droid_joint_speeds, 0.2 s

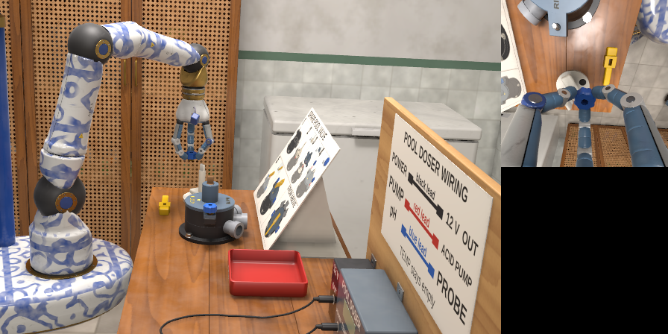R joints -8 7 20 99 -3 75 -108, 416 178 994, 0 0 -100, -73 68 0, 25, tips 0 -21 146, 18 10 146, -17 10 146. Torso joints 408. Camera -85 -1486 1507, 36 89 -30, 93 -36 6

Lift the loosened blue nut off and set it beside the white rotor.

[-0.86, 0.23, -0.32, -0.22, -0.06, 0.00, 0.69, 0.93, 0.000, 0.000, 0.000, 0.000, 0.000, 0.000, 0.000, 0.000, 0.000, -0.003]
